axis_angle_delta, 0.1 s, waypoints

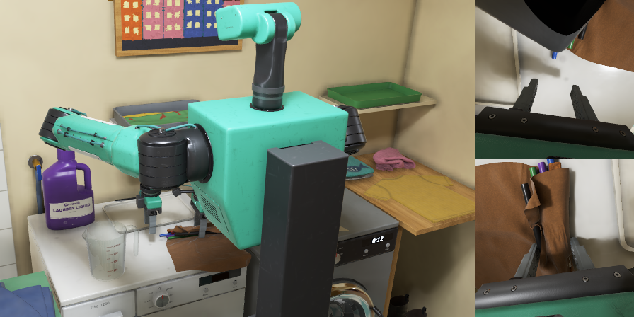R 543 -76 17, 0 8 -100, 99 -15 -1, 50. L 571 93 61, 6 1 -100, -99 12 -6, 55. Base. Camera -1005 691 991, 80 -47 -38, -49 -87 5

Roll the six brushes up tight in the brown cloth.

right position: 0.6 1.1 0.0; rotation: 0.00 -0.01 1.00 0.4; gripper: 4.9
left position: -1.7 -0.9 0.3; rotation: 0.91 0.23 0.35 3.3; gripper: 5.2
base: 0.0 0.0 0.0
